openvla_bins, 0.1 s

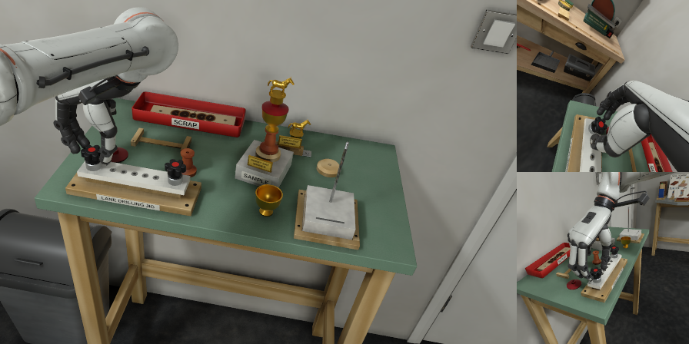R -330 -47 896, -11 78 62, -86 -39 34, 48, tips 22 32 177, 34 101 178, 9 101 178, -14 57 94, -30 55 85. Camera 1513, 11 -77 -62

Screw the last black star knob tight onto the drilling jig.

127 128 128 130 116 119 71 128 130 128 128 126 128 128 126 128 128 128 128 128 128 128
